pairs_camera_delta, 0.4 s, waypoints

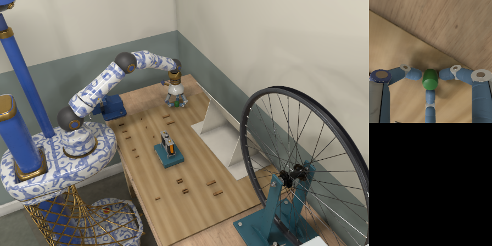R -42 -106 1814, 4 76 65, 90 -31 30, 35, tips 0 -25 133, 22 13 133, -23 13 133. Base. Camera 1140, -4 -75 -66

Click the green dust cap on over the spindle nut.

position x=+0 y=+0 z=+0 grip=-14 thumb thumb_x=+0 thumb_y=+5 thumb_z=+0 index index_x=-8 index_y=-5 index_z=+0 middle middle_x=+7 middle_y=-3 middle_z=+0 | base forward=+0 left=+0 turn_left=+0.0
